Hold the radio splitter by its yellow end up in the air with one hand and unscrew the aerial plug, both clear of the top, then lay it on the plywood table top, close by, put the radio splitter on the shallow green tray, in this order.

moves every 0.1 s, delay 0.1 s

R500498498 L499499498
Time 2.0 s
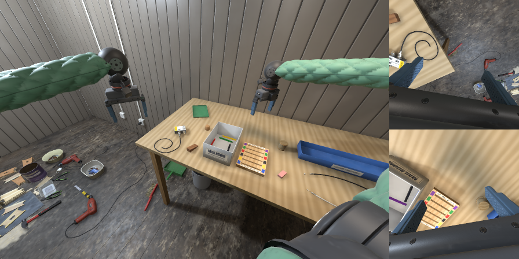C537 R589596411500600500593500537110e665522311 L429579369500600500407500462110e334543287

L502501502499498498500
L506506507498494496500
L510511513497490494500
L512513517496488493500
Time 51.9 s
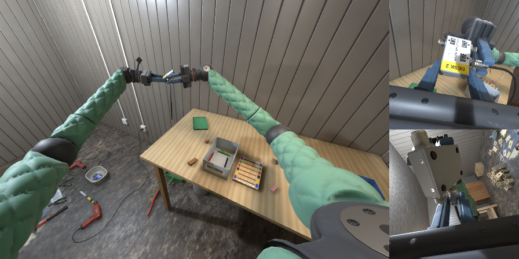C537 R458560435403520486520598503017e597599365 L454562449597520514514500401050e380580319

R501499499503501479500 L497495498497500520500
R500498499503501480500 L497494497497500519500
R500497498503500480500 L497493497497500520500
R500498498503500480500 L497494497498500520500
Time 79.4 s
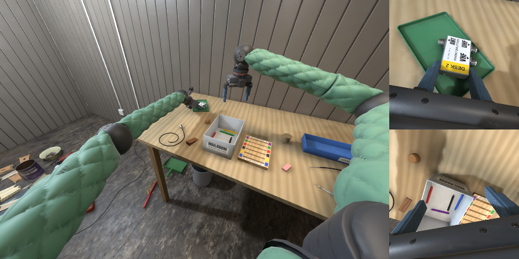C537 R551581416500600500599500514110e648553339 L504625482552564557573500432050e425579333

hold
L499498497500500500510
hold
hold
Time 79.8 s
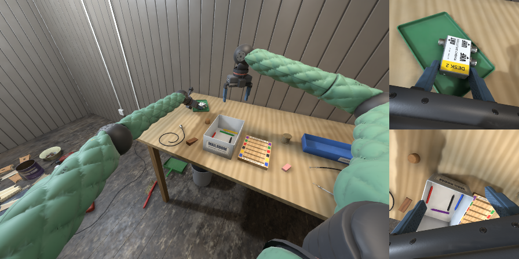C537 R551581416500600500599500514110e648553339 L504626481553564557573500432060e425580333

hold
L500492497500500500503
L500484497
L499475496500500500507e512487503
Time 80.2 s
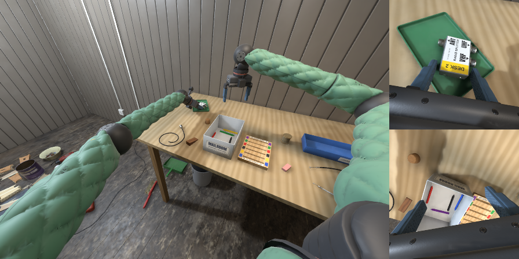C537 R551581416500600500599500514110e648553339 L504623481553564556573500432063e425578333

L497469494
L494462490501499500516
L490461482
L488460476500500500515
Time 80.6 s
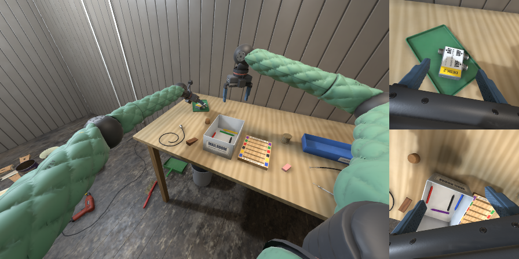C537 R551581416500600500599500514110e648553339 L502609478552563557574500433086e414569333

L488461475
L490465478500501500509e482485497
L492470481e488488498
L495479486e495494498
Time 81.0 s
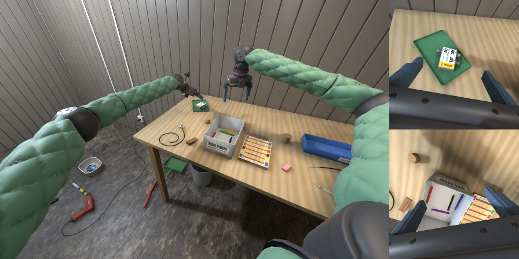C537 R551581416500600500599500514110e648553339 L498595469552564557574500432110e400560330

L497489493
hold
hold
hold
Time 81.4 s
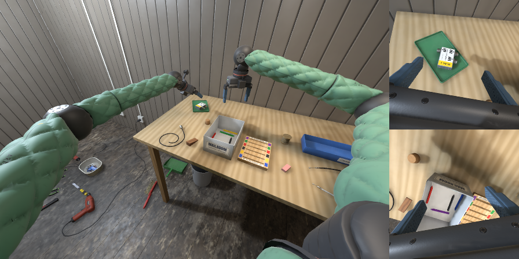C537 R551582416500600500599500514110e648554339 L497594468552564557574500432110e398560330

hold
hold
L500497497
L500497497
L499497498
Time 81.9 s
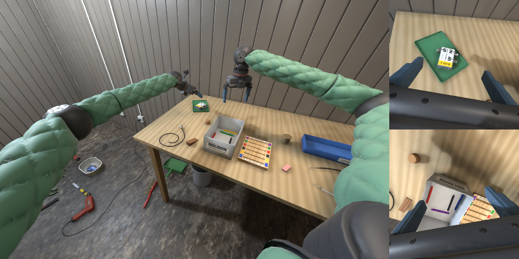C537 R551582416500600500599500514110e648554339 L497594467552564557573500432110e398560329

hold
hold
hold
hold
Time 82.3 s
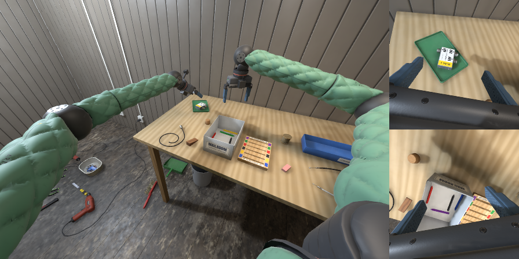C537 R551582416500600500599500514110e648554339 L497594467552564557573500432110e398560329

hold
hold
hold
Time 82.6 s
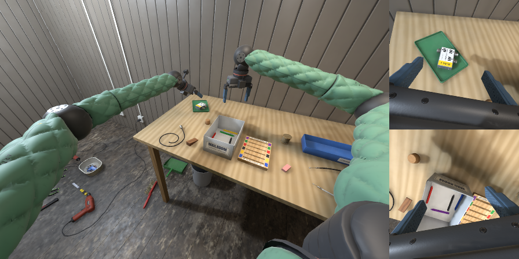C537 R551582416500600500599500514110e648554339 L497594467552564557573500432110e398560329

hold
hold
L500498498
done
